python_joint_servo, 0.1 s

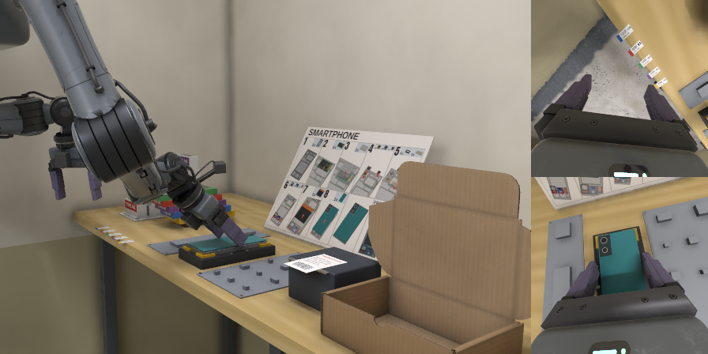R joints 13 29 -65 96 33 -54 -139, 478 -124 871, 71 -2 -71, -4 -100 0, 78. L joints -32 1 1 131 -12 -92 -131, 273 244 928, 12 3 -99, 59 -81 5, 94. Torso joints 572. Base. Camera -178 -1126 1180, 60 79 -15, 80 -60 0
right.servo_j([0.219, 0.503, -1.139, 1.678, 0.584, -0.940, -2.422])
right.gripper.move(0.078)
left.servo_j([-0.557, 0.022, 0.013, 2.285, -0.212, -1.606, -2.294])
left.gripper.move(0.094)
torso.move(0.572)
base.move(0.000, 0.000, 0.000)

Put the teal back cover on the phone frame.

right.gripper.move(0.089)
left.servo_j([-0.557, 0.024, 0.012, 2.285, -0.212, -1.606, -2.292])
